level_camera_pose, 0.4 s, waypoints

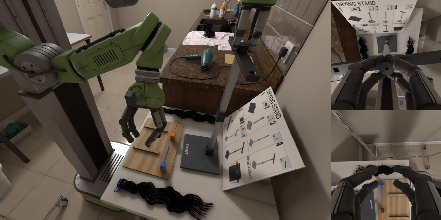R -61 329 268, -12 91 -41, -96 0 28, 32, tips 18 -24 146, 18 24 147, -18 24 147, -18 -24 147. L 207 137 426, 0 100 1, -33 2 -94, 0, tips 22 5 146, 18 -9 146, -18 -6 145, -18 9 146. Base. Camera 650, 0 65 76, 100 0 0
R485582317488591459404500528032t500500500i500500500m500500500r500500500 L552534356500600501467502406000t500500500i500500500m500500500r500500500 B500500500

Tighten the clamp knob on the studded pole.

R485582317489590459404501528032i500500499m500500499r500500499 L552534356501600501467502406018t498515500i500487500m500486500r500513500
